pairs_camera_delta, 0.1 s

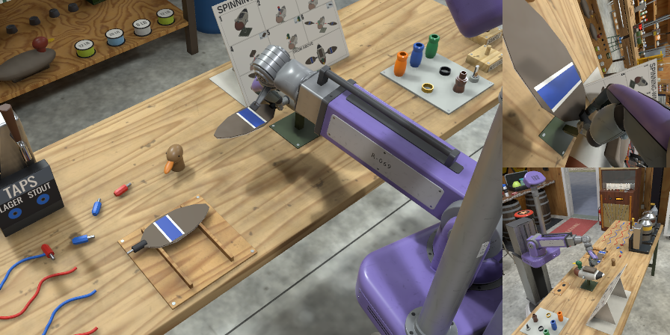R 67 -159 1439, 49 48 73, -60 -41 68, 0, tips 17 40 121, 17 63 122, 7 33 71, -8 29 65, -17 31 57. Base. Camera 1043, -1 -71 -71

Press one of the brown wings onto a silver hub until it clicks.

position x=+8 y=-6 z=+4 rotation rx=+0.2 ry=+0.3 rz=+0.0 thumb thumb_x=+7 thumb_y=+43 thumb_z=-32 index index_x=+11 index_y=-52 index_z=-36 middle middle_x=+0 middle_y=+0 middle_z=-1 ring ring_x=+0 ring_y=+0 ring_z=-2 little little_x=+1 little_y=+0 little_z=+1
